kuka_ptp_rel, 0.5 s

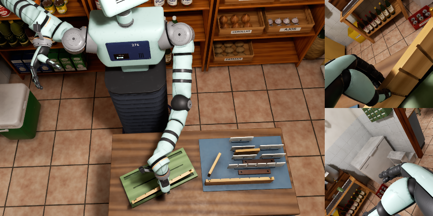R joints 63 136 -11 142 -94 62 -36, 321 -252 617, 77 60 -23, 49 -78 -38, 81, tips 13 -10 103, 18 89 104, 3 90 105. L joints 55 7 -18 50 37 -97 74, 611 122 121, -21 -6 -98, -92 -33 21, 9, tips 13 -27 104, 17 -49 105, 4 -48 105. Torso joints 400. Base. Camera 910 164 1487, -45 -2 -89, 4 100 -4

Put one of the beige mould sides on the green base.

R: PTP_REL {A1 0.11, A2 0.02, A3 -0.12, A4 0.01, A5 0.02, A6 -0.02, A7 -0.04}
L: PTP_REL {A1 -0.56, A2 0.43, A3 -0.43, A4 -2.10, A5 0.24, A6 4.13, A7 -3.25}
L: GRIP(0.0)
